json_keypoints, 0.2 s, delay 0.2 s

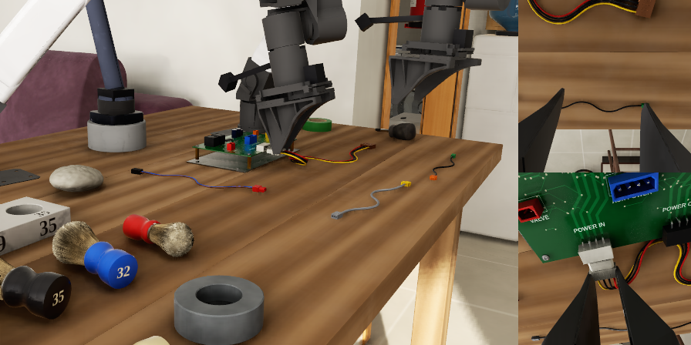R 288 96 35, 25 5 -97, -16 99 1, 21. L 398 294 110, -2 -1 -100, 2 100 -1, 75. Camera 858 -631 239, -62 74 -26, 76 65 3
{"right": {"points": [257.8, 90.1, 151.2, 291.0, 75.8, 34.9, 284.4, 116.3, 35.3]}, "left": {"points": [400.5, 295.0, 230.1, 399.3, 341.7, 109.8, 397.5, 246.7, 110.4]}}

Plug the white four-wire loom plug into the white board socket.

{"right": {"points": [252.4, 89.2, 153.7, 285.0, 80.0, 37.6, 279.8, 110.6, 37.8]}}
